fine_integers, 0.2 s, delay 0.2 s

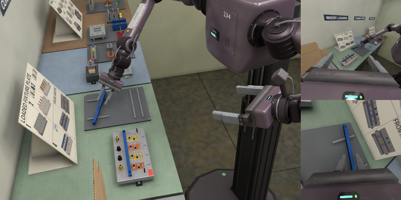R 525 -359 48, 62 12 -78, 70 -54 47, 28. L 354 368 459, 43 -86 -29, -89 -45 3, 110. Base. Camera 781 919 991, -29 -74 -60, -91 41 -7
52477,-35886,4815,24114,13779,9301,2837,35365,36751,45869,18103,-10834,13180,11000,0,0,0

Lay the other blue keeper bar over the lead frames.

52850,-36846,4976,26323,15074,10738,2837,35372,36747,45870,18105,-10842,13188,11000,-1,2,0
